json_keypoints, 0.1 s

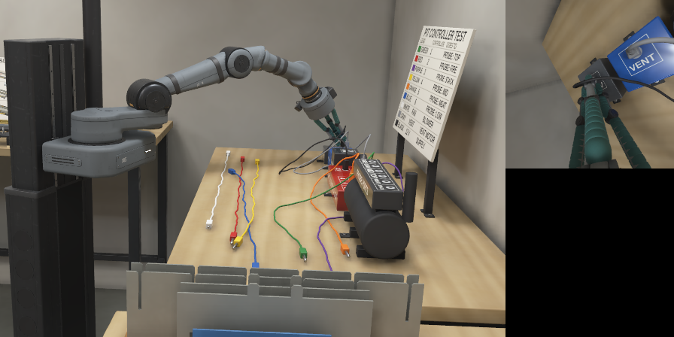R 591 663 944, 39 52 -76, 43 -83 -34, 16. Base. Camera 1033 -1457 1347, -33 92 -23, 94 34 3
{"arm": {"points": [544.5, 601.0, 1035.1, 583.3, 678.3, 949.8, 599.2, 647.9, 937.3]}, "base": [0.0, 0.0, 0.000]}

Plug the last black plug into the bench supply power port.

{"arm": {"points": [545.0, 601.5, 1022.4, 586.4, 670.6, 932.9, 595.0, 653.8, 926.2]}}
